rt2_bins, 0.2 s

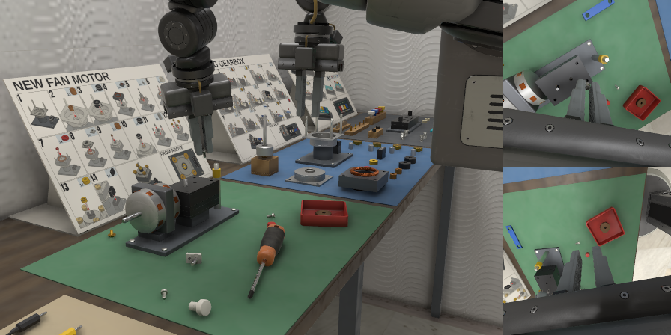R 398 -142 198, 2 5 -100, -100 -7 -2, 18. L 540 -2 144, 7 -26 -96, -70 -70 14, 8. Base. Camera 57 739 345, 45 -85 -26, -89 -46 -1

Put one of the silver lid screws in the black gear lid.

0 125 126 127 125 130 128 214 140 123 113 154 141 185 254 128 128 128
